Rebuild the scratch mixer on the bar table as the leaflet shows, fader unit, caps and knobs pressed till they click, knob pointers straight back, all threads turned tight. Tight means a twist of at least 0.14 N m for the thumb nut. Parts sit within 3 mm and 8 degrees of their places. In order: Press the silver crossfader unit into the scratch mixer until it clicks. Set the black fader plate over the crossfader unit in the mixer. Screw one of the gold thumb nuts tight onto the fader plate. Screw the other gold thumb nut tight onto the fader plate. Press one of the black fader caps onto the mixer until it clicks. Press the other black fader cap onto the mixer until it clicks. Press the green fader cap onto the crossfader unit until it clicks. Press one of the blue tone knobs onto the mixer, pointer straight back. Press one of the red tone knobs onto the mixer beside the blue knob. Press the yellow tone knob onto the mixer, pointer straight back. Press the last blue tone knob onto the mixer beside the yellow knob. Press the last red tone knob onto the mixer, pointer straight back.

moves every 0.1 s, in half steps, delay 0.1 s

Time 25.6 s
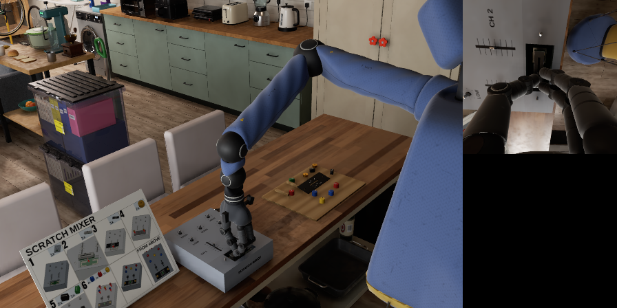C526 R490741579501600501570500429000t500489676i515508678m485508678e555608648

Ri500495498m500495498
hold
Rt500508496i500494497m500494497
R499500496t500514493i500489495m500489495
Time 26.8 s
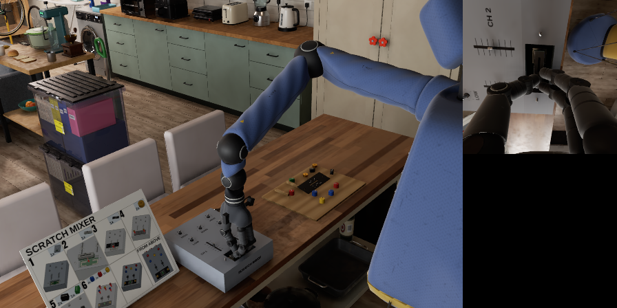C526 R490742579501600501570500429000t500489676i515508678m485508678e555609648

R499508496t500505496i500499497m500498497
R499504496t500486500i500516500m500516500
R499500496t500476501i500520501m500520501
R501494496t500473502i500524502m500526502
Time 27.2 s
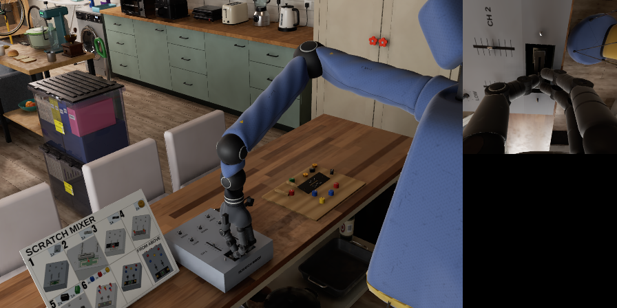C526 R490743579501600501570500429007t500485674i515515677m485515677e555609648

R504490495
R503480497t500485502i500515501m500516501
R501464496499500502500t500496501i500510501m500511501
R501448498496500507500t500502500i500502500m500501500
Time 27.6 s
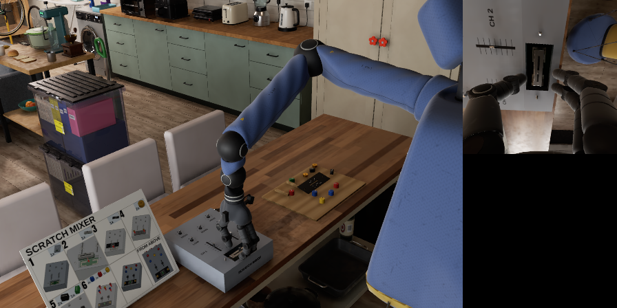C526 R490738579500600501570500428053t500461677i515536678m485538678e556606649

R504444501492500512500i500498500m500497500e547470533
R512450510487500523500t500503500m500495500e578466552
R516456515482498532500i500497500e611488575
R527468529484498533500
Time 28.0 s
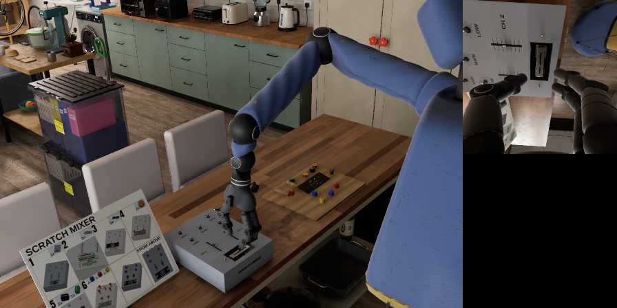C526 R491729581488599494570504428048t500464677i515535678m485535678e566600656

R533480543486500531500
R534490548486500531500
R537496553489500530500
R542498556493502529500e652548556
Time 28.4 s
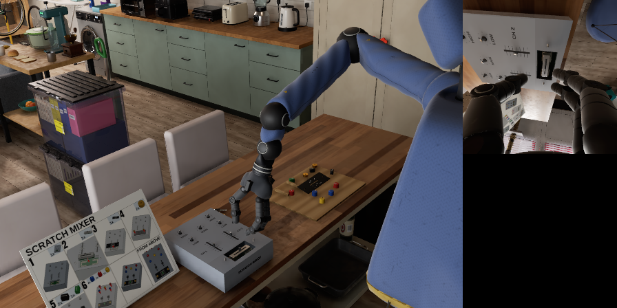C526 R497725590465592484568513428046t500465677i515533678m485534678e594605673

R543500559494502527500
R545500559496500528500
R546500562497502530500
R546500564499502531500
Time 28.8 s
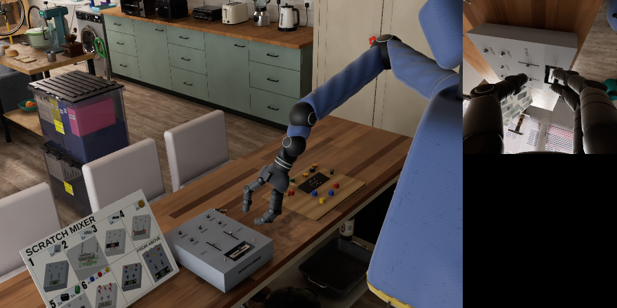C526 R507725605445581481563525426046t500465677i515533678m485534678e635619685

R548502564499502531500
R551502567503504532500e667548491
R552500572505506533500
R556500579508506528500
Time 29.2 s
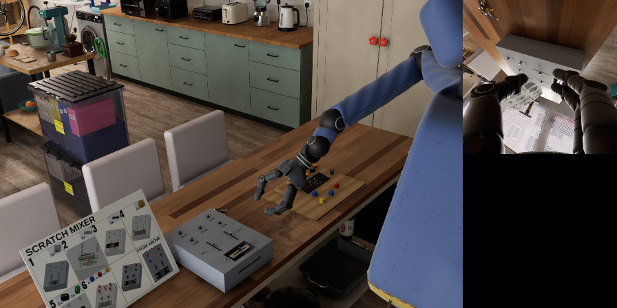C526 R517725621428567484553540425046t500465677i515533678m485534678e669629685

R565502590513506520500
R571500598516508515500
R572500601518510510500e618498462
R570498600520510504500e599490463
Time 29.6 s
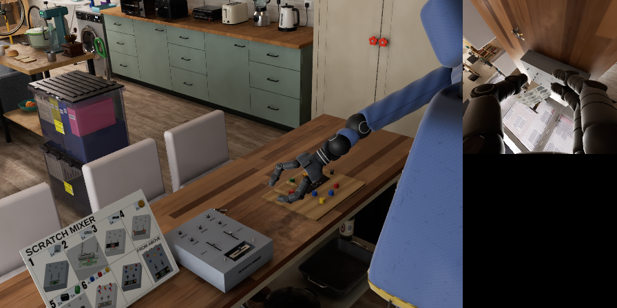C526 R530725640420560494545552427046t500465677i515533678m485534678e692633679

R568496602521510498500e588488464
R570498602519510491500
R568498600518510480500
R566498599517510472500
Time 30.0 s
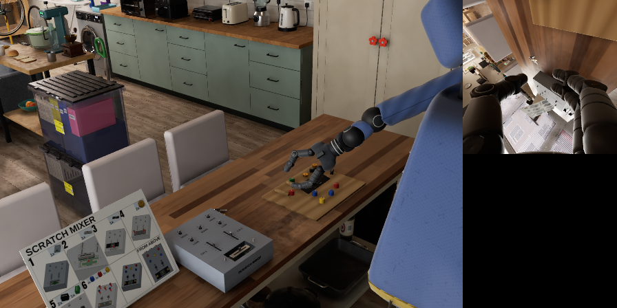C526 R547725666424564510543561434046t500465677i515533678m485534678e713629671

R566502601515510465500
R566512601510508461500e493476504
R563524602506508458500e471478514
R560536599502506459500e458480523
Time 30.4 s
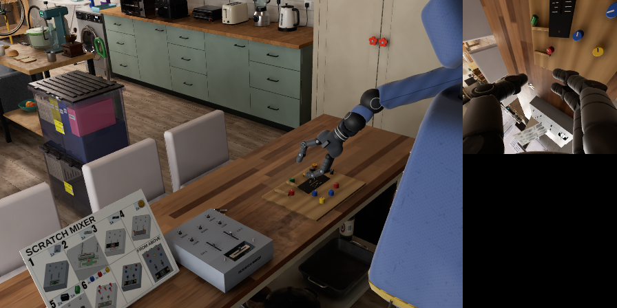C526 R561728687441578518553555436046t500465677i515533678m485534678e715626670

R558546592500506458500
R547548579497504460500
R533552558493504460500
R519550535492504464500
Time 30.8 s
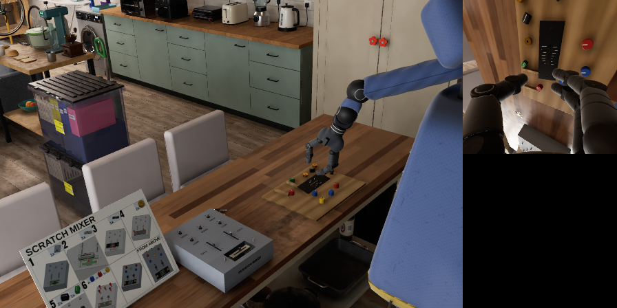C526 R573739706465592518565537434046t500465677i515533678m485534678e705623675

R506546514493502469500
R499538502494502477500
R499526498498502487500
R501514496e475498507
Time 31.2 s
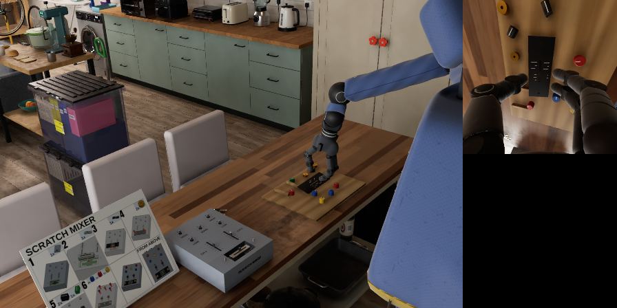C526 R575749710483598513570521432046t500465677i515533678m485534678e689623681

hold
hold
hold
hold
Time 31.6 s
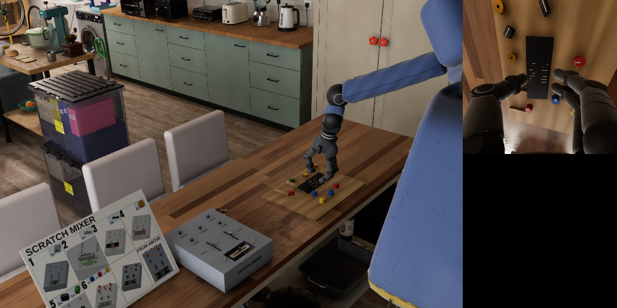C526 R575751710485598513570520432046t500465677i515533678m485534678e686622681

hold
R499496498
R498500499
R496504499501500498500
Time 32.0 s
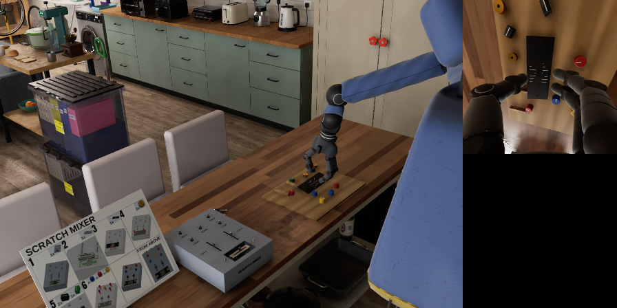C526 R575751710485598514570520432046t500465677i515533678m485534678e685622681

R496506499
R494506500501500498500
R496508501501500498500
R496508499501500498500
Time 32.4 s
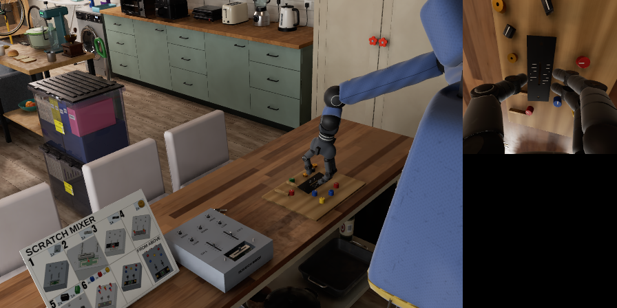C526 R574753711486598514570519432046t500465677i515533678m485534678e683623682

R499506498
R499506498
R501508498
R501506496
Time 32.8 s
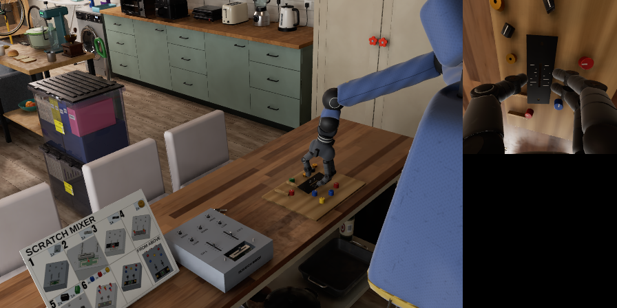C526 R574756711487598514571519432046t500465677i515533678m485534678e681624683

R501504498
R499504498
R499504498
R498502499
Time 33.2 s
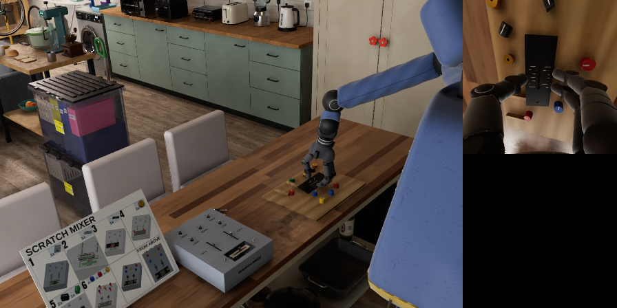C526 R574757711487598514571519432046t500465677i515533678m485534678e681624683

R498502499
hold
R501496498
R501496496
hold
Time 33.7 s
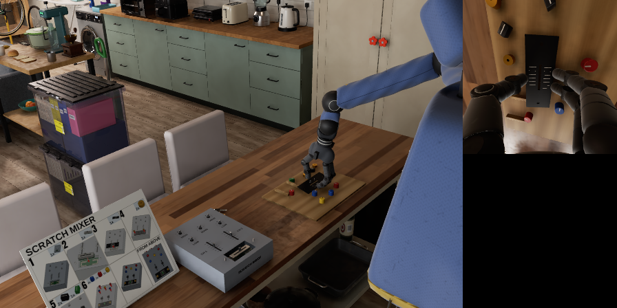C526 R574758711487598514570519432046t500465677i515533678m485534678e680625683

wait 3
R499498498t500502500i500498500m500498500
Rt500505500i500495500m500495500
Rt500505500i500495500m500495500
R501498496t500505500i500495500m500495500
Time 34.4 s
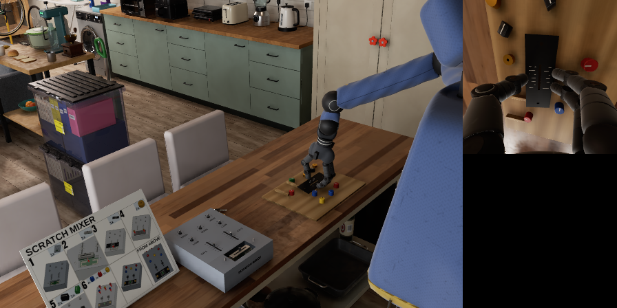C526 R573758711487598514570519432042t500467677i515532678m485532678e680625683

Rt500505500i500494500m500495500
R501500498t500505500m500500499
Rt500505500i500500499m500501500
Rt500503499i500496499m500497499
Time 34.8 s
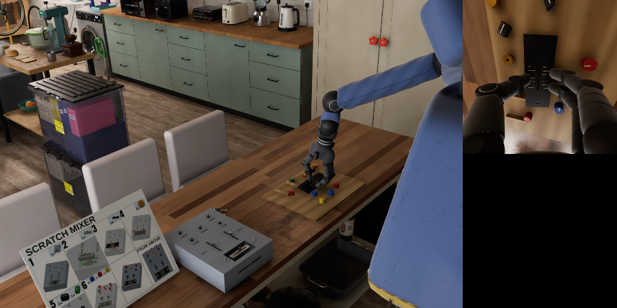C526 R574758711487598514571519432034t500472677i515528679m485529678e680625683

Rt500508497i500492497m500492498
Rt500513495i500488497m500488497
Rt500514495i500487497m500487497
hold
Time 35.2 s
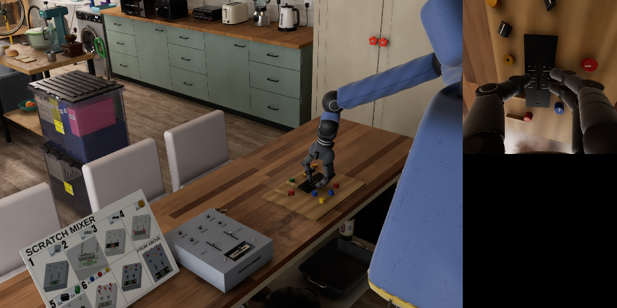C526 R574758711487598514571519432034t500472677i515528678m485529678e680625683

hold
R499496498
R499490498
R501472496
R501450496
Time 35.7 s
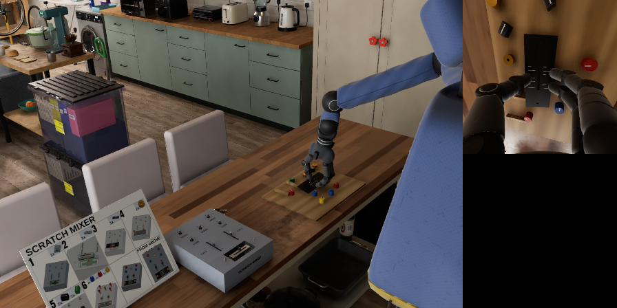C526 R573758711487598514571519432034t500472677i515528679m485529678e680625683

R501434496503500505500
R502428494505500512500
R500426487508498523500
R494422479509498532500
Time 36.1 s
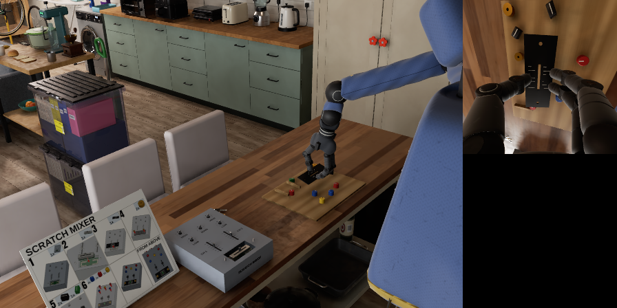C526 R574745711483597516569523432034t500472677i515528679m485528679e688621681

R483428459508498536500e592502465
R468434440508498538500
R453448419505496539500
R443462404501496540500
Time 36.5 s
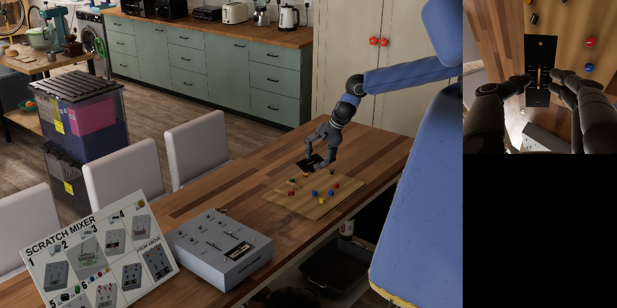C526 R568729701456587522560547435033t500472677i515528679m485528679e710623672

R439480398498494541500
R437492398495492544500
R439500398489492543500e515522490
R439500396487490538500
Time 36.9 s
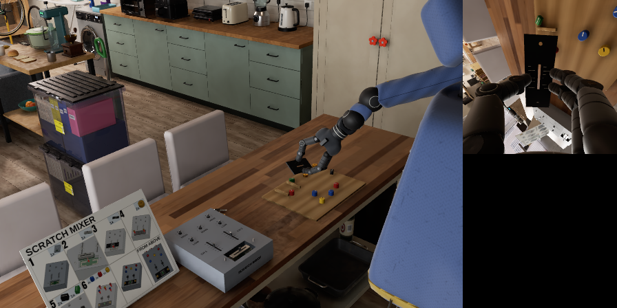C526 R554725680432571517547561436033t500472677i515528679m485528679e715627670

R435498395485490529500
R435500395482490518500
R433500395481488509500e440512528
R433500397480490503500
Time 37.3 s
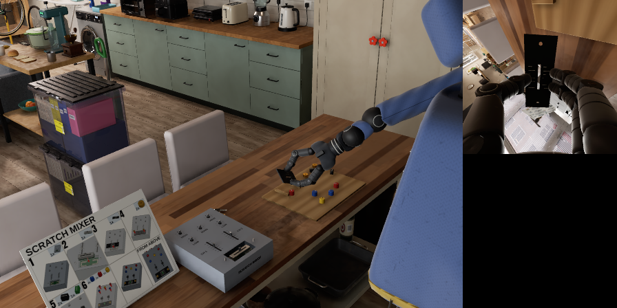C526 R542725660421560506540561431033t500472677i515528679m485528679e709631673

R433498397482490499500
R435498397483490493500e411502534
R438496400484492483500e394494535
R440494407487492473500e375484534
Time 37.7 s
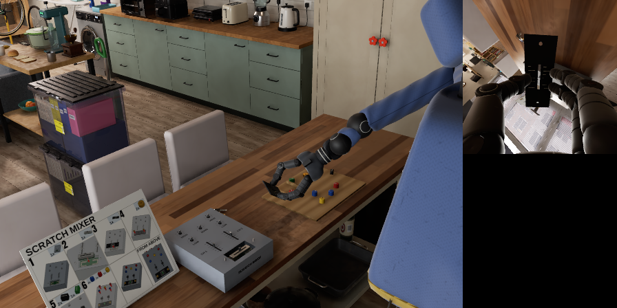C526 R528725638421561493546550427033t500472677i515528679m485528679e690632680

R444494414491494468500
R448496424495496467500
R453494428497496468500
R456492431499498468500e344448506
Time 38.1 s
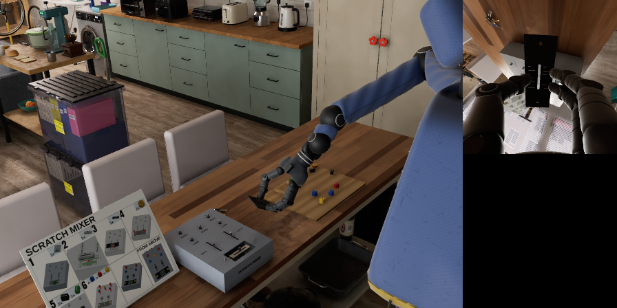C526 R515725618438577484559532426033t500472677i515528679m485528679e652625686

R457494433501498467500e337444493
R455496432503498468500e337444481
R455498434503498470500e342452470
R459504436505498470500e349460461
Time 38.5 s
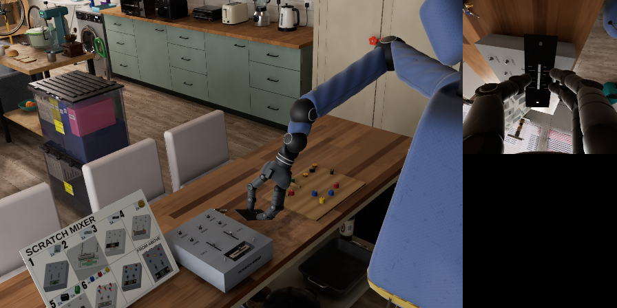C526 R506725603457589484566519427033t500472677i515528679m485528679e617614682

R458502437507500471500
R462510439509500471500
R463514443511500470500
R466520446514500469500
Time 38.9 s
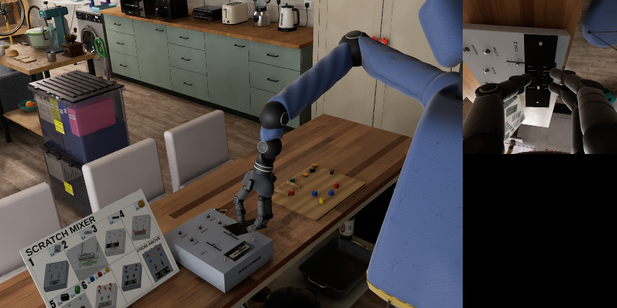C526 R497727591477597488569508428033t500472677i515528679m485528679e585607669

R470522454515500471500
R479524467514500475500e393490426
R489524480510500480500
R497518491
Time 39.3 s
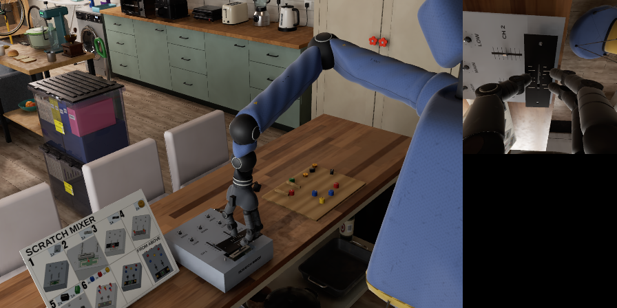C526 R493732583496600497570501428033t500472677i515528679m485528679e565605657

R501510496
R501502498502500501500
R501498498
hold
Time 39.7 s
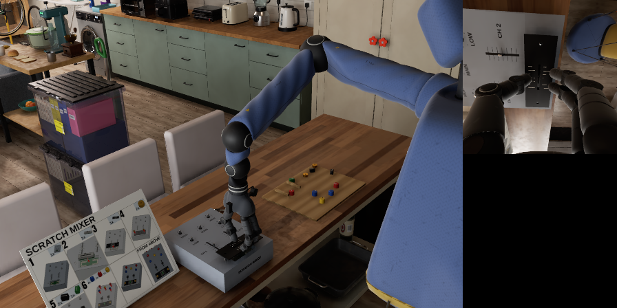C526 R492735582500600500570500428033t500472677i515528679m485528679e561606653

hold
hold
hold
R501498498
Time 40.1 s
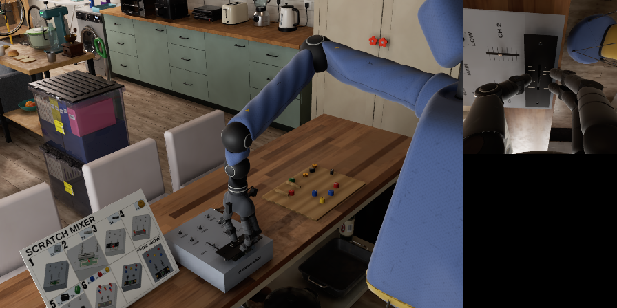C526 R492735582500600500570500428033t500472677i515528679m485528679e560606653

hold
hold
hold
R499500496501500498500
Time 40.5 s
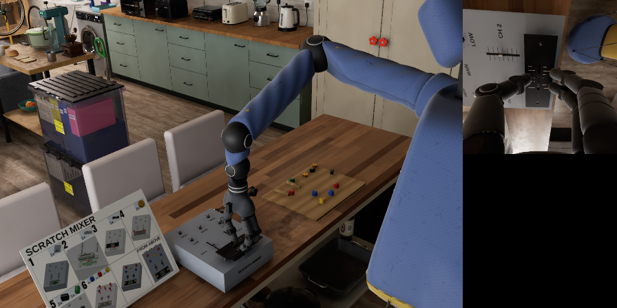C526 R492735582500600500570500428033t500472677i515528679m485528679e561606653

R499502496501500496500
R499504496501500496500
R499508498
R501508498
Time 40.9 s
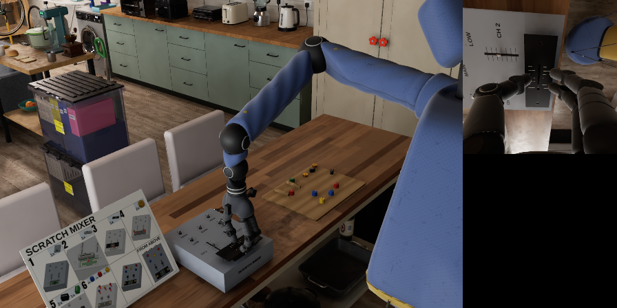C526 R492737582502600500570499428033t500472677i515528679m485528679e559606652

R501508498
R501506498500500500500
R501506498
R501506498
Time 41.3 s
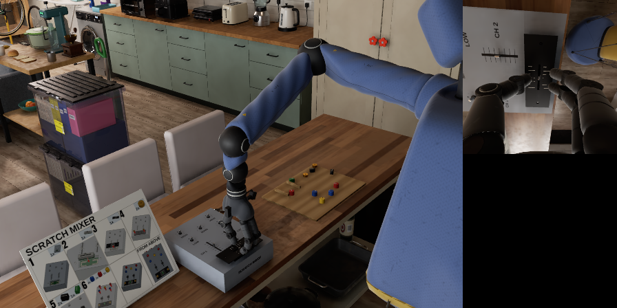C526 R492739582502600500570499428033t500472677i515528679m485528679e559608652

R499508496
R499506496
R501506496
R501504496
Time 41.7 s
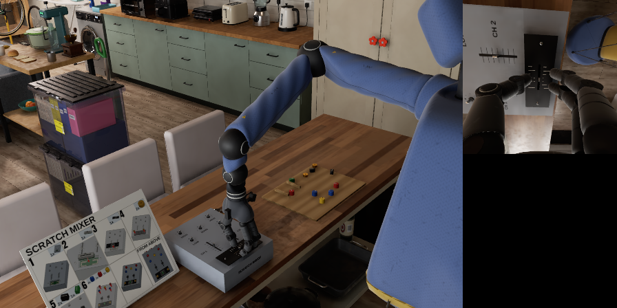C526 R492741582502600500570499428033t500472677i515528679m485528679e558610652

R501502498
R501498498
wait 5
Rt500513495i500488496m500488496
Rt500507497i500493497m500493497
Rt500498499i500501499m500501499
Rt500494500i500505500m500505500
Rt500493500i500506500m500506500
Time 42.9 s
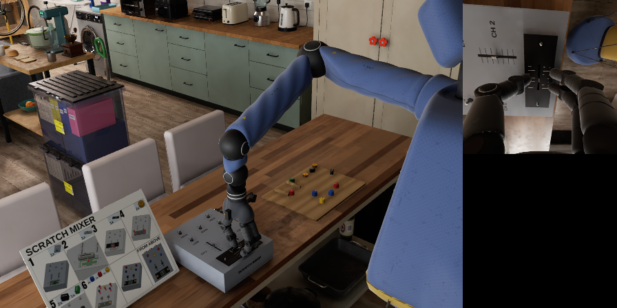C526 R492741582502600500570498428034t500471676i515528678m485528678e559610652

Rt500494501
Rm500502500
Rt500499500
hold
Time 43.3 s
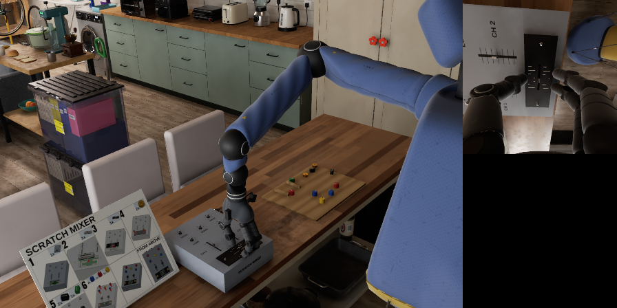C526 R492741582502600500570499428047t500465676i515534678m485534678e559610652

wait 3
R501496496
R501494496
R499490498
R499484498
R501482496
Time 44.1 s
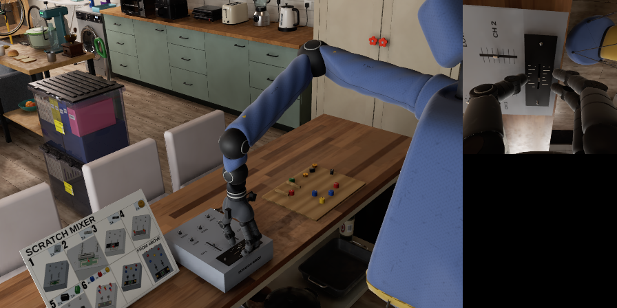C526 R492740582502600500570499428047t500465676i515534678m485534678e559609652

hold
hold
R499498498
hold
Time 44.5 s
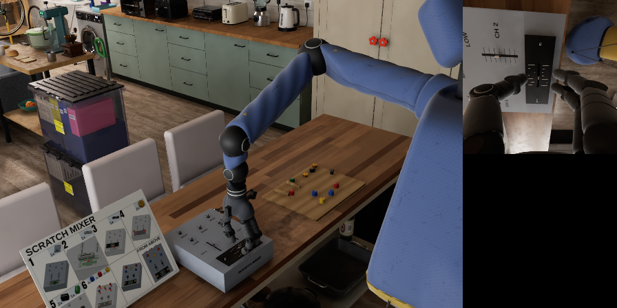C526 R492738582502600500570499428047t500465676i515534678m485534678e559608652

R501492498t500505500i500494500m500494500
R501476496t500511500i500488500m500488500
R501462496499500502500t500511500
R502454499496500507500t500502500i500498500m500498500
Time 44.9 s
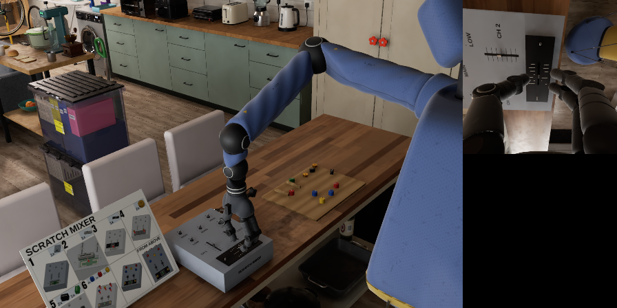C526 R492735582502600500570499428032t500471676i515527678m485526678e559607652

R505454506491502516500t500500501i500499500m500499500e556478537
R513462519486504525500t500502500i500498500m500498500e592480561
R521470529485504531500t500509498i500493498m500493498
R529482544484506533500t500503500i500497500m500498500
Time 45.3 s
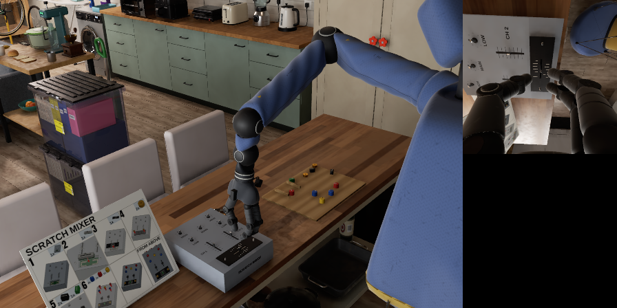C526 R494726586485598492568504427023t500476676i515522678m485522678e578602664

R533492556486510531500t500503499i500497499m500498499
R534496560487512530500t500498501i500501501m500501501
R536498563490510528500e656546557
R539500566491510529500m500501501e661546548
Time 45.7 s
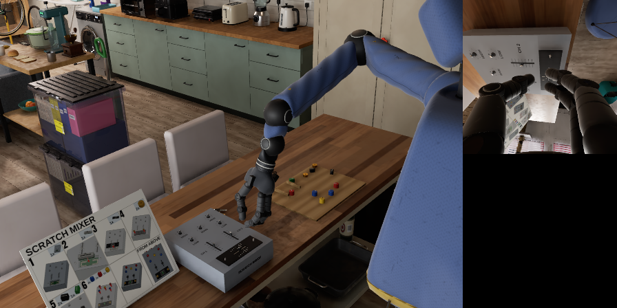C526 R500725598465593485561510422020t500478676i515520678m485521678e601609677

R540500568491512529500
R542500571491514529500
R543504571491512529500
R542500571493512531500
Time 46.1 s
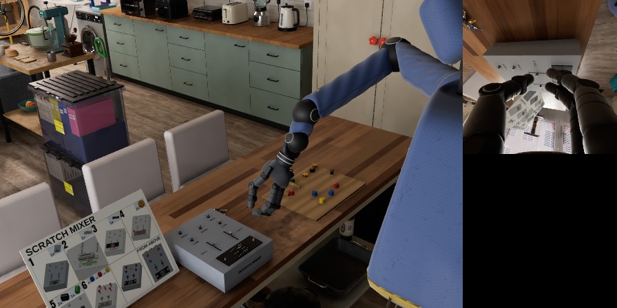C526 R508725613446583484551517416022t500477676i515521678m485521678e635619685

R542500575495514532500e665554491
R547500581497516532500e663550480
R549500588497516532500e659548470
R556498598500518527500e644528466
